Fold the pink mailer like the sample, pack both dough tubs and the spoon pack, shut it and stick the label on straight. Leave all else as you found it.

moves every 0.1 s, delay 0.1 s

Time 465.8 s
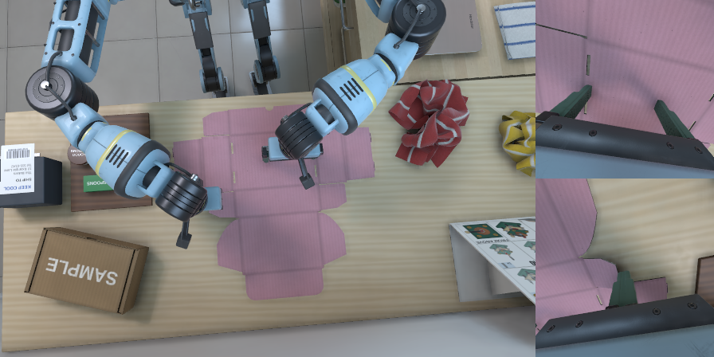C583 R466706261506600500401506492000e403659309 L519712290501600499400501492110e573653343

R519487500501500490500
R523491500501500489500
R530500500501499489500
R534506500501500488500
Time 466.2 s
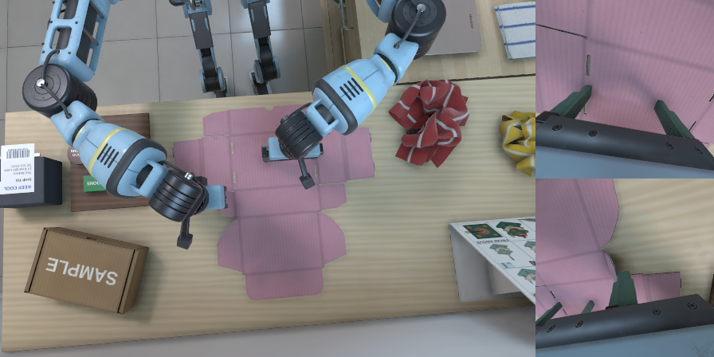C583 R473702262519598502402519492000e403659309 L519712290501600499400501492110e573653343

R535513500500500489500
R533517500500500491500
R528523500
R522525499500500500500
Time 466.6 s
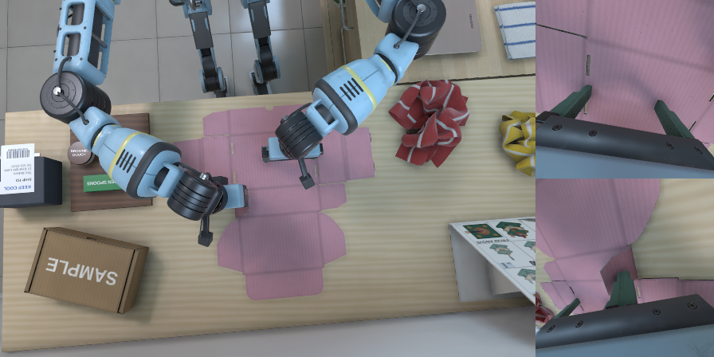C583 R489708263533594503406533492000e410665308 L519712290501600499400501492110e573653343

R517520499500500508500
R512508499500500514500
R502490500500500508500
R490475504500500500500
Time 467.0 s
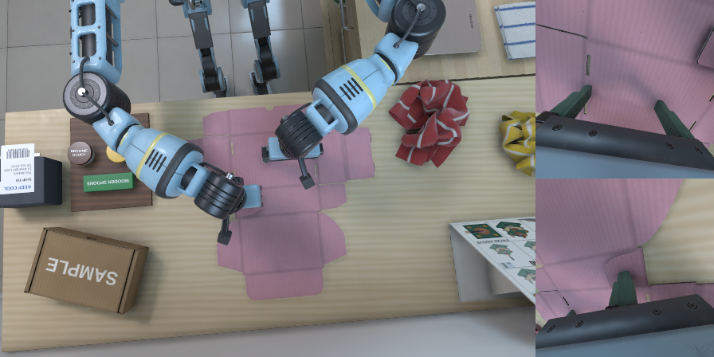C583 R493711264520598502402521492000e419664308 L519712290501600499400501492110e573653343

R474473515500500499500
R471482530500500502500
R472492538500500505500e460489505
R472495540500500506500
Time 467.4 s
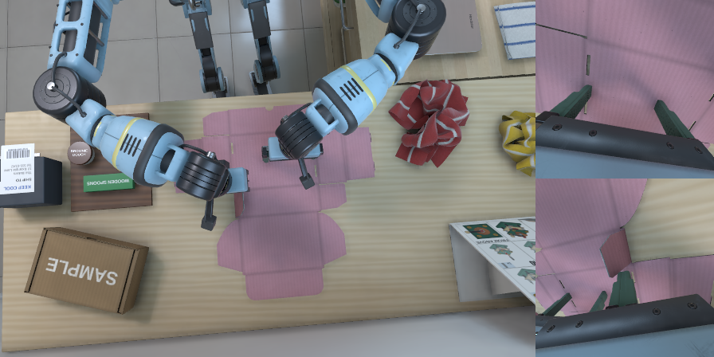C583 R483702273520598501402520492000e407660308 L519712290501600499400501492110e573653343

R472497542500500506500
R472498542501500507500
R473497541501500507500
R475497538501500506500
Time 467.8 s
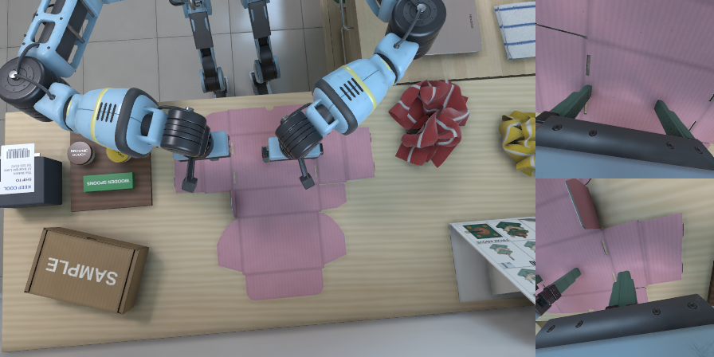C583 R470700291510599500401510492000e392656311 L519712290501600499400501492110e573653343

R483499523500500504500
R494500507
R500501499501500501500
hold
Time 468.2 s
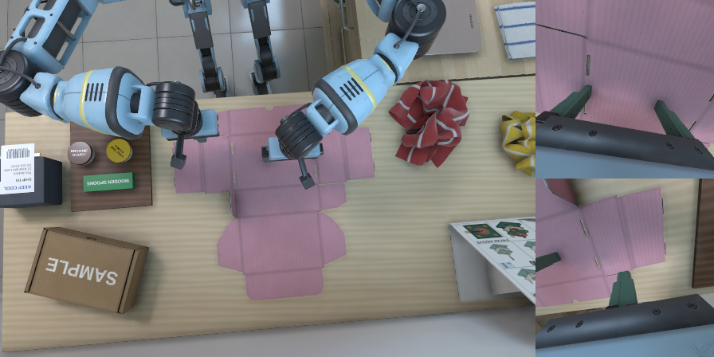C583 R465699299506600500401506492000e386655313 L519712290501600499400501492110e573653343

R500501498
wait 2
R500502497
hold
R501502497
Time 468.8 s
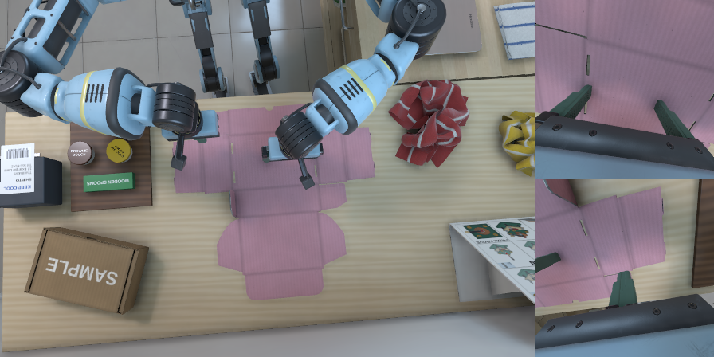C583 R464699299506600500401506492000e386655313 L519712290501600499400501492110e573653343

hold
hold
R489502516500500503500
R479506531500500506500e483496507
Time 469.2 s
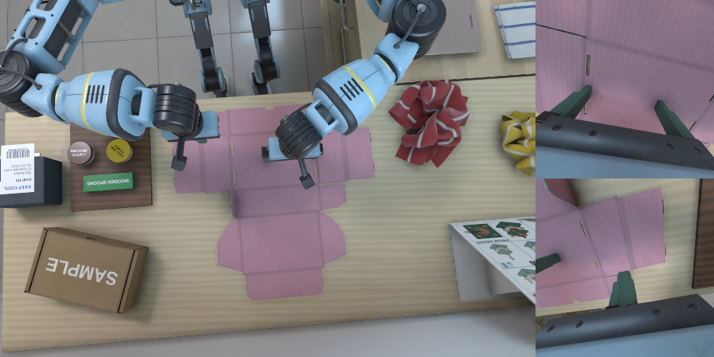C583 R463700302504600500400504492000e385655313 L519712290501600499400501492110e573653343

R482521526e486503506
R492536513
R498536504
R502525500
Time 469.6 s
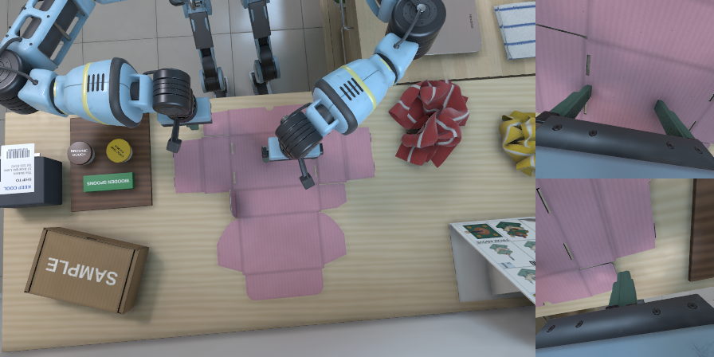C583 R458710309500600500400500492000e381658315 L519712290501600499400501492110e573653343

R508513499
R512504499
R511496499
R507489498
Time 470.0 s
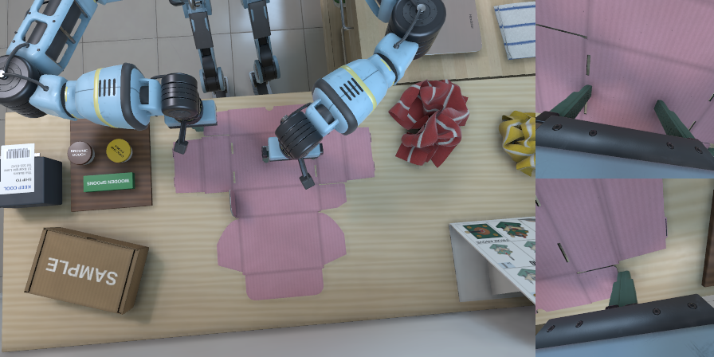C583 R460714310499600500400499492000e383661314 L519712290501600499400501492110e573653343

R508483498500500496500
R510482498500500493500
R512483499501500491500
R516485499501500489500
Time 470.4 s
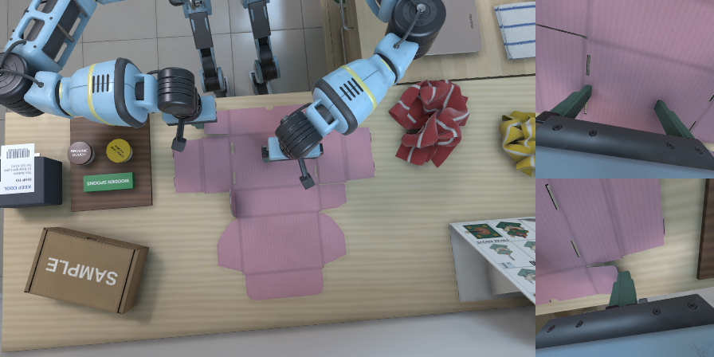C583 R462707310504600500400504492000e383658314 L519712290501600499400501492110e573653343

R519488499501500489500
R524492499501499489500
R530500500501499489500e506503497
R534506500500500488500
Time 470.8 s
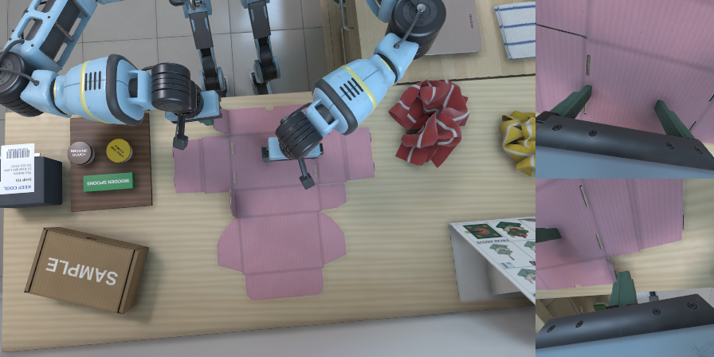C583 R471702311521598502403521491000e383659314 L519712290501600499400501492110e573653343

R535512500500501488500
R533518500501500490500
R527522499
R521525499500500501500
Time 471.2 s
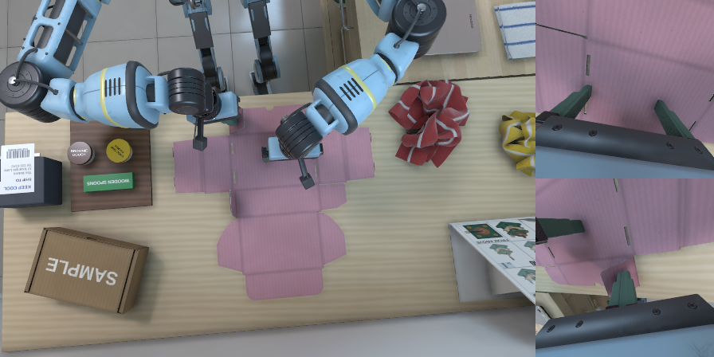C583 R485709312533594503406534492000e389665311 L519712290501600499400501492110e573653343

R517519499500500509500
R512507499499500513500
R503489498
R492472498500500498500
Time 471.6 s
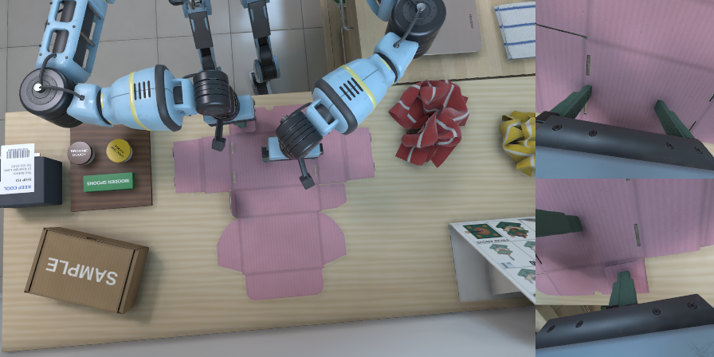C583 R488711312520598502402520492000e399663309 L519712290501600499400501492110e573653343

R487474497
R493489498501500498500
R500499498501500499500
hold
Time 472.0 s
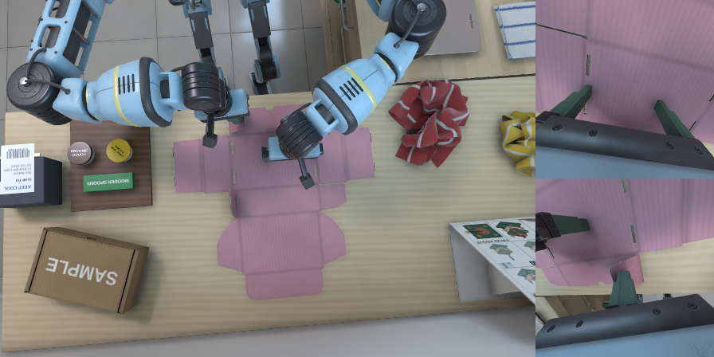C583 R485703312524597502403524492000e395660310 L519712290501600499400501492110e573653343

hold
L500498500
R500499496500500501517 L502480499501500501484
R497484487500500507500e509482499 L511469492
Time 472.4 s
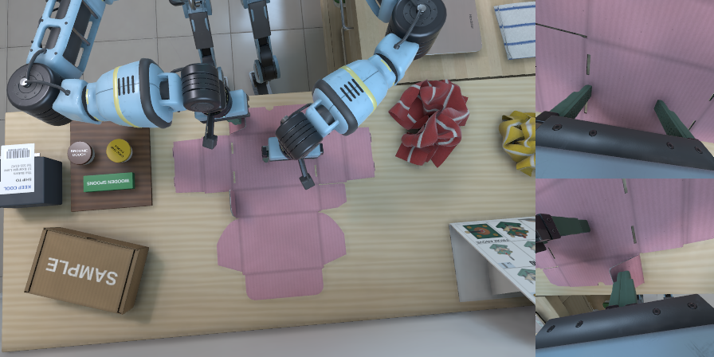C583 R485703311524597502403524492000e395660310 L519711290501600500400501492110e573653343

R496471478499501512540 L523471487500500501461
R509480470499501513540 L537482481
R524496465499500511540 L545490474500500501460
R532509465500500509540 L549496471500500500471
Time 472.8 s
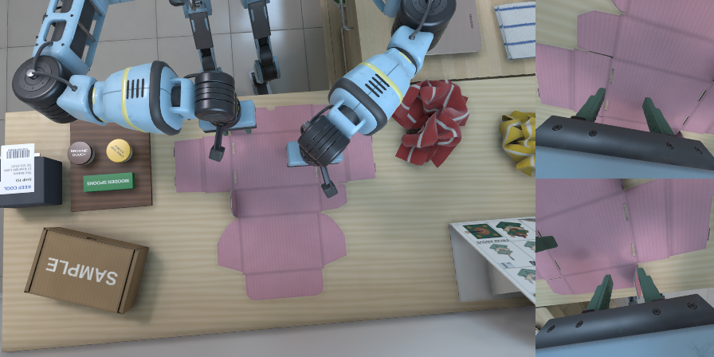C583 R487695301509600501401509492051e403652309 L530700284499600500400499492059e575649345

R533515467499500507540 L548497472500500500460
R526524475499500504532 L548498473500500499462
R517532484499500502500 L545502474
R508535491 L532520480
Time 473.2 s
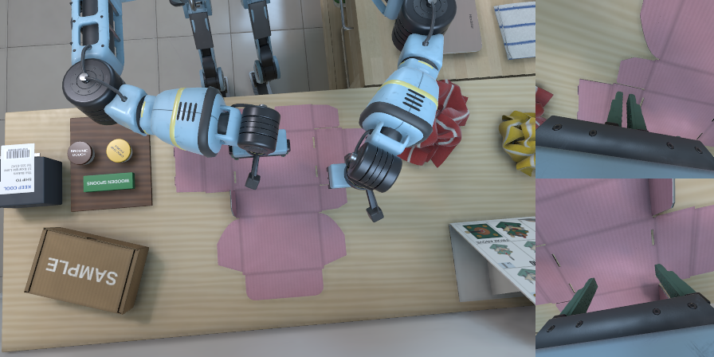C583 R500702289500600501400500492104e424653309 L552699272499600500400499492002e576651345

R502534497 L517537488
R500530500 L506538495
R500525500 L500527499499500500500
R500521500 L499514500
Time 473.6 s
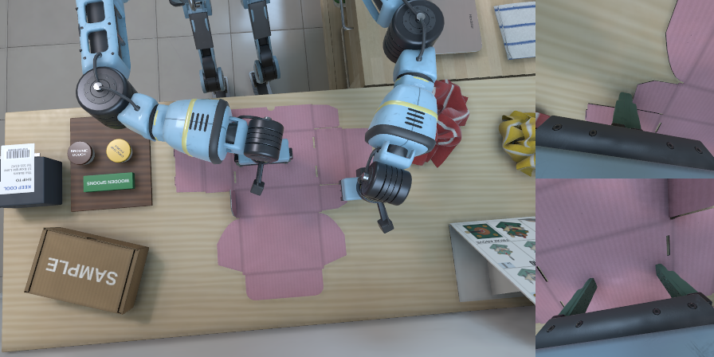C583 R501713288500600499400500492103e426660309 L559711268500600500400500492000e574658343

hold
hold
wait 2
L495504497501501500500
L490501496
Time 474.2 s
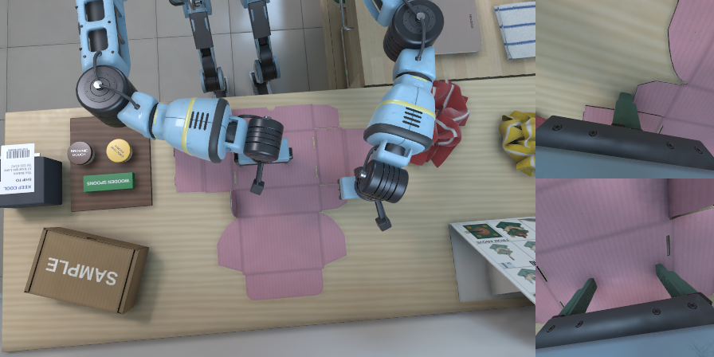C583 R501713288500600499400500492103e426660309 L558712269500600500400500492000e575659343

L489495496e493493498
L494487496500501502500
L493482496500501504500
L492483496500500507500
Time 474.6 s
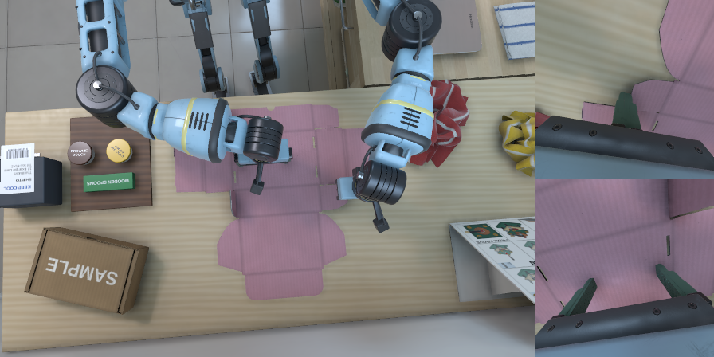C583 R501713288500600499400500492103e426660309 L556708268499600500400499493000e573656342

L489483496499500509500
L486484496499500510500
L482487496499500510500
L478491496499500511500
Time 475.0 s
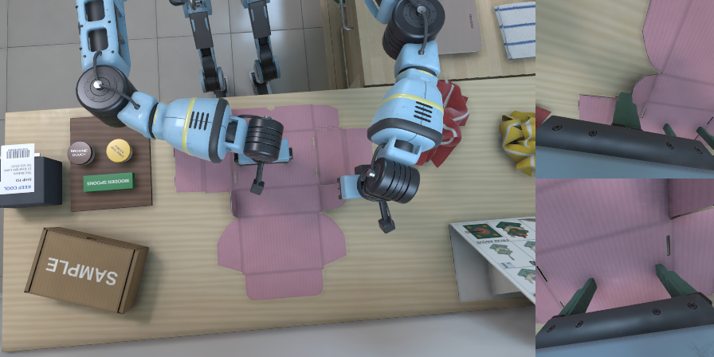C583 R501713288500600499400500492103e426660309 L552701268486599499401486493000e573654343

L471500496500500512500
L468507497500500512500
L466513497500500511500
L468517497500500509500
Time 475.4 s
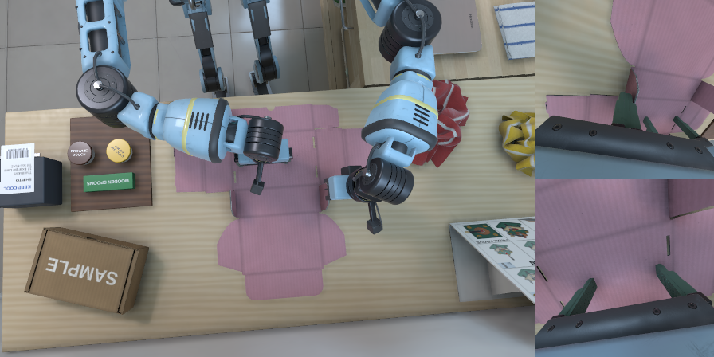C583 R501713288500600499400500492103e426660309 L540701267472596498404472494000e572657342

L472525497
L481525498500500500500
L496501500500500495500
L509474506500500492500
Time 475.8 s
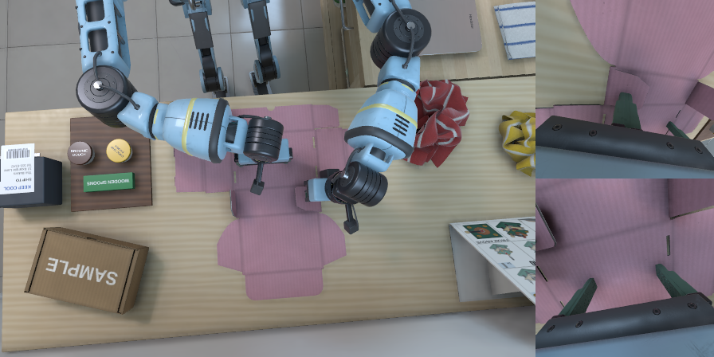C583 R501713288500600499400500492103e426660309 L530710266468595498405468493000e570662341

L519472520500500491500
L524486534501500491500e537482520
L525494541501500492500e542485525
L524496543501500494500e540489528
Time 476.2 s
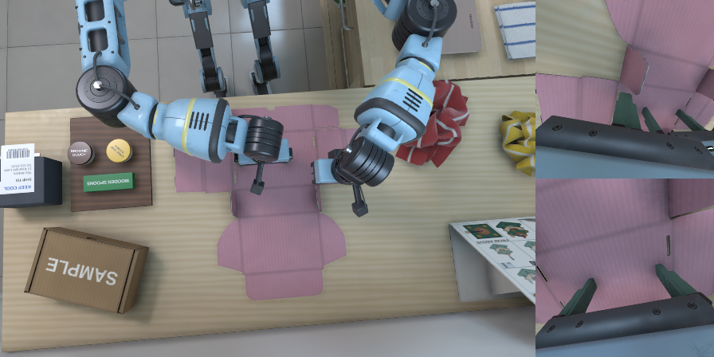C583 R501713288500600499400500492103e426660309 L538700280482598498402482493000e583653349

L524497543501500494500
L524497542501500494500
L524497542501500494500
L524498543501500494500
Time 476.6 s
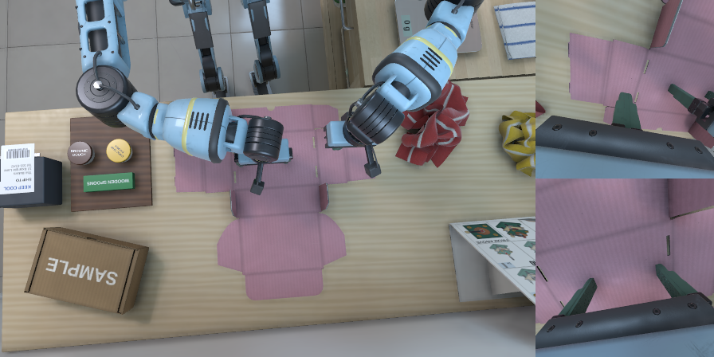C583 R501713288500600499400500492103e426660309 L546698297490599498401490493000e594651359

L524500542501500493500
L522503539502500493500e521497528
L514503524e512496518
Le505500507
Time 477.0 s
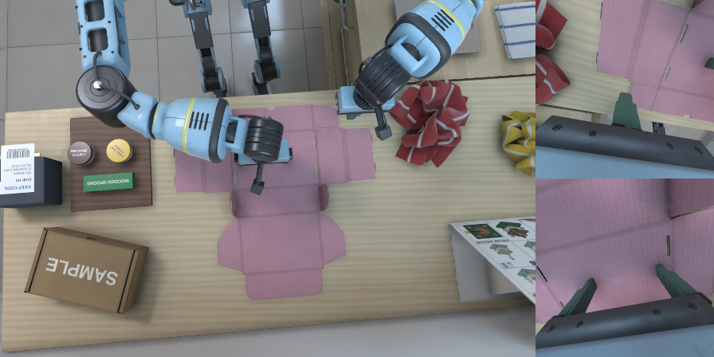C583 R501713288500600499400500492103e426660309 L555698316499600499400499493000e606649373

hold
L501502498
L501505499
L502520501
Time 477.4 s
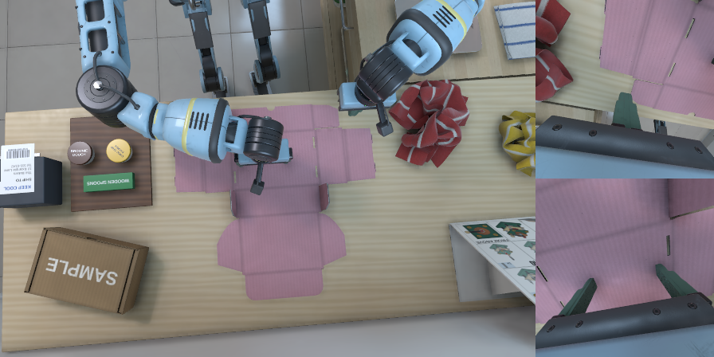C583 R501713288500600499400500492103e426660309 L555699316499600500400499493000e606650373

L503535503
L502535502500500500500
L498525500e500506499
L493513498
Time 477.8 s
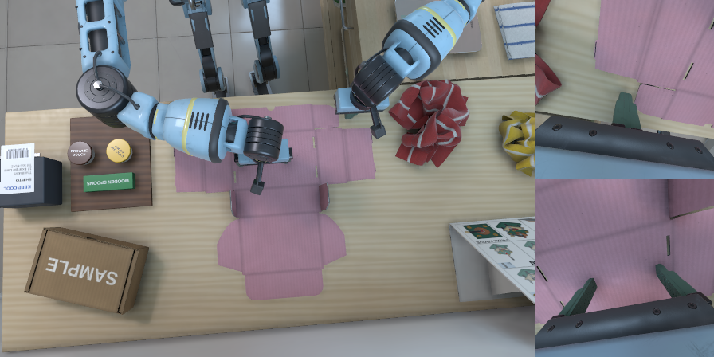C583 R501713288500600499400500492103e426660309 L556712318500600500400500493000e607655374

L489503497
L491494498
L496488498
L498484498500500503500
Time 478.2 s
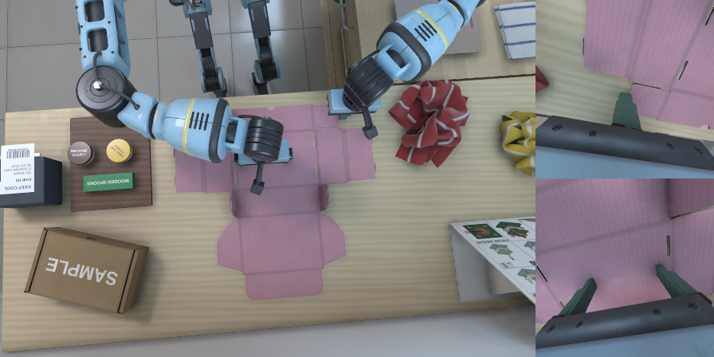C583 R501713288500600499400500492103e426660309 L552710317500600500400500493000e606654372

L497484497500500506500
L494484497500500508500
L490486497500500509500
L486488497500500510500
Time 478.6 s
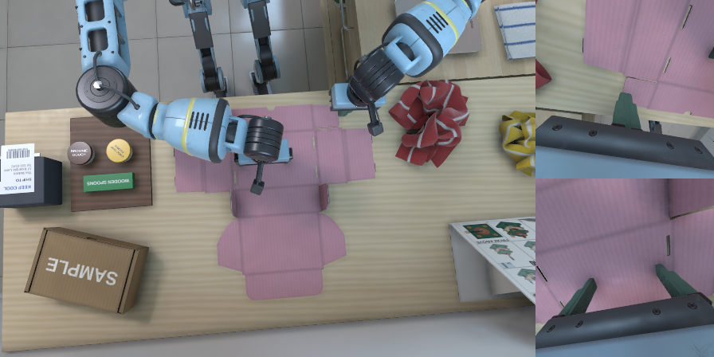C583 R501713288500600499400500492103e426660309 L550703317491600499401491493000e607653373

L482491497500500510500
L476498497500500510500
L469506497500500511500e496505493
L467513497500500511500e496507491
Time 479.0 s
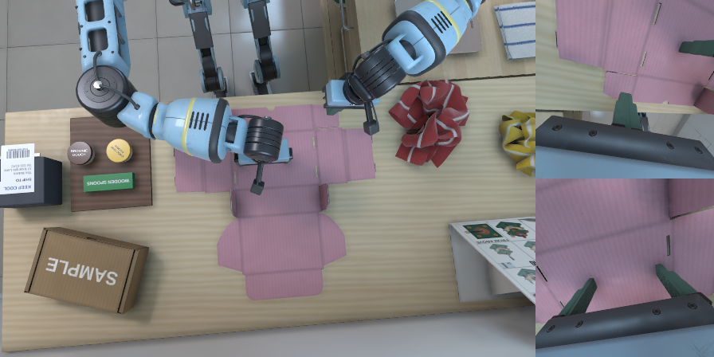C583 R501713288500600499400500492103e426660309 L540700316476597498403476493000e607653373

L468518497500500510500
L473524497
L481525498500500500500
L495499498500500494500
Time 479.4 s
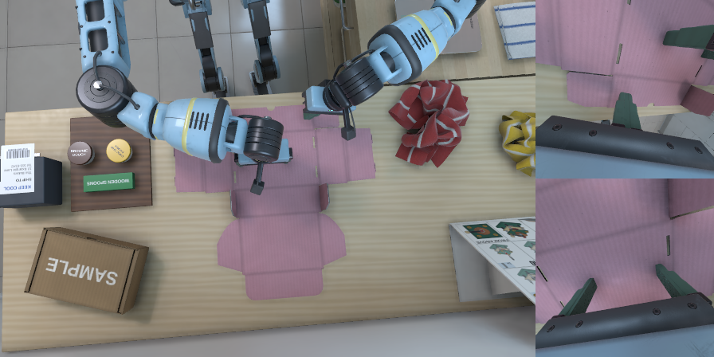C583 R501713288500600499400500492103e426660309 L528708316466594498406466494000e604658368

L506473498500500491500
L508474498500500493500
L504491498
hold
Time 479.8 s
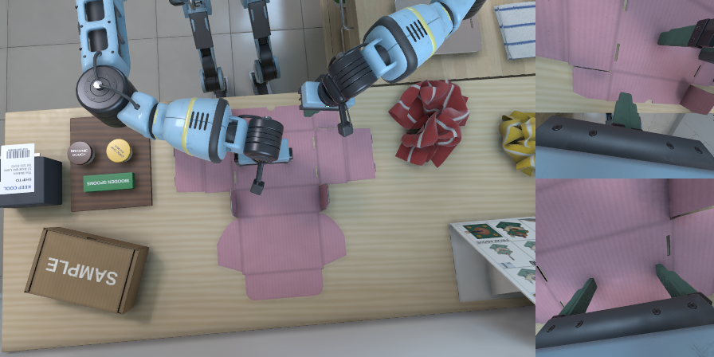C583 R501713288500600499400500492103e426660309 L529701316476597498403476493000e601653365

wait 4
L501502497
L501502496
L501502496
hold
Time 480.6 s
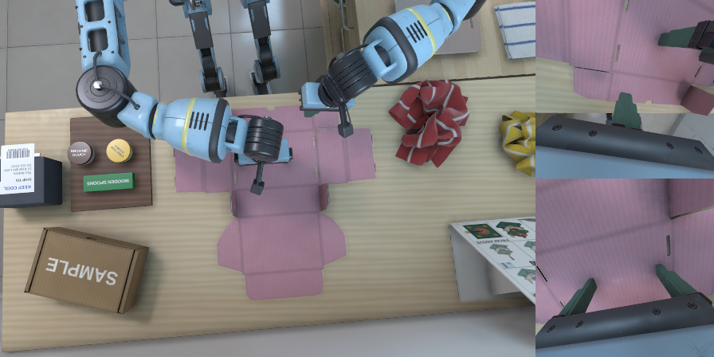C583 R501713288500600499400500492103e426660309 L529701315476597498403475493000e601653365

hold
L524498499501500494500e506492509
L547494499501500488500e510487516
L557493499501500485500
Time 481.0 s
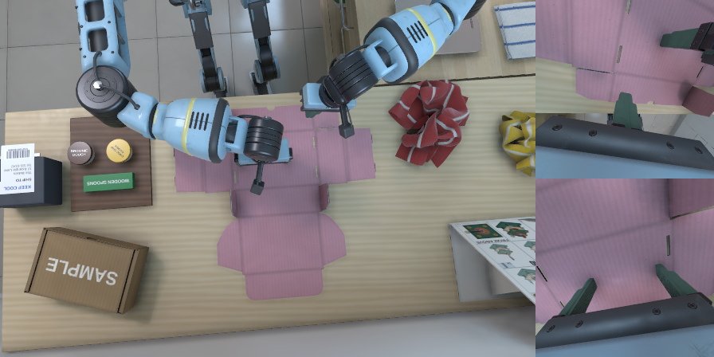C583 R501713288500600499400500492103e426660309 L535700315481598498402481493000e603650369

L553499500501500484500
L539517499501500489500
L523535499
L510537499
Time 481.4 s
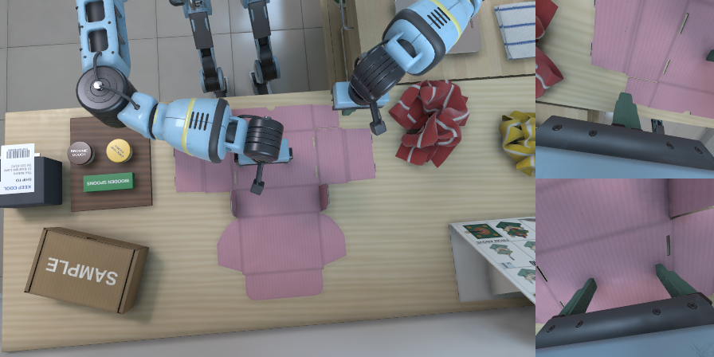C583 R501713288500600499400500492103e426660309 L553701316498600500400498493000e606650373

L502528499e501509499
L499515498e499503498
Le499500499
hold
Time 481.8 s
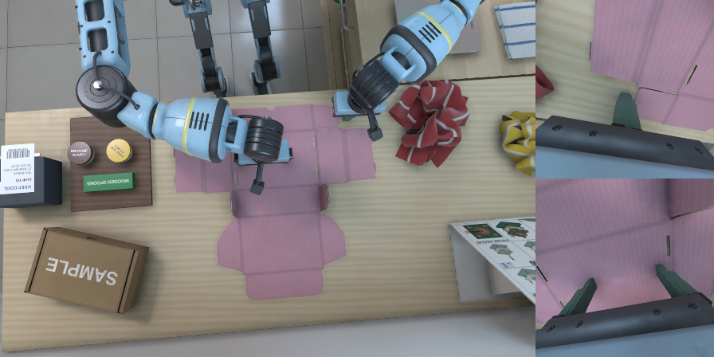C583 R501713288500600499400500492103e426660309 L555713317499600500400499493000e607655373

hold
hold
L500504498
L500506498
L500507498500500500500
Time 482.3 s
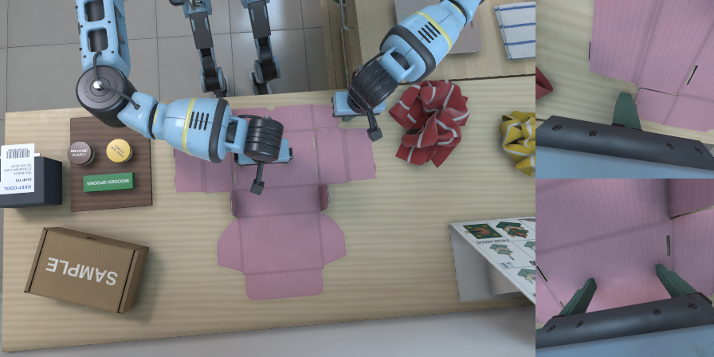C583 R501713288500600499400500492103e426660309 L555713317499600500400499493000e607655373

hold
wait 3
L500505499
L498503500
L493503500
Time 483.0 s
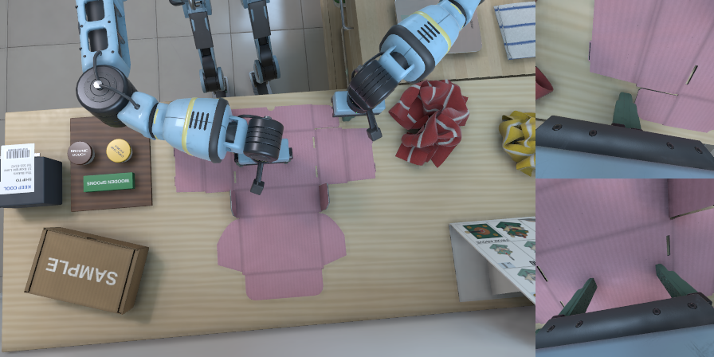C583 R501713288500600499400500492103e426660309 L555713317500600499400500493000e607655373

L488502499
L490496498
L495489497
L494483497500500504500
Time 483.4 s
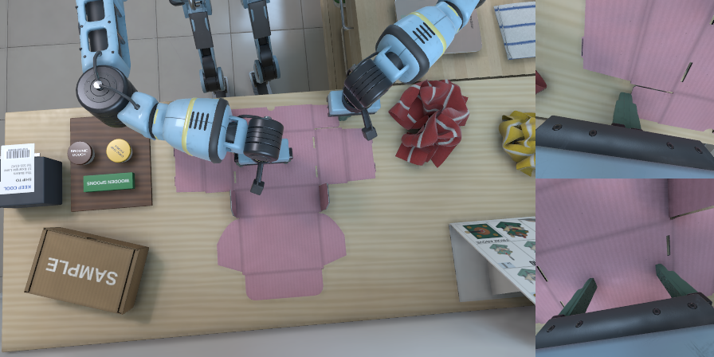C583 R501713288500600499400500492103e426660309 L553713317500600500400500493000e606655372

L492483497500500507500
L490484497500500509500
L487485497500500510500
L483488497499500511500
